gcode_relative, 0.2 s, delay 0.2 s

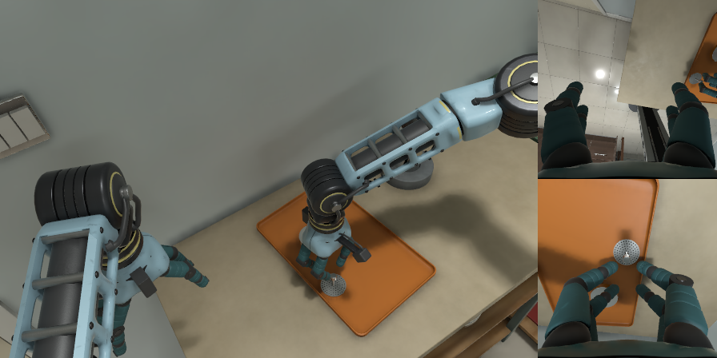R 494 -56 76, 0 0 -100, 0 100 0, 23, tips 18 -20 131, 19 20 131, -19 20 131, -19 -20 131. L 536 239 276, 0 0 -100, 0 -100 0, 112, tips 19 66 131, 19 -66 131, -19 -66 131, -19 66 131. Camera 205 260 791, 55 -40 -74, -67 -73 -10

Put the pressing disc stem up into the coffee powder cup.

T1 G91 G1 X-0.2 Y-1.0 Z0.0 A0.0 B0.0 C0.0 S23.6
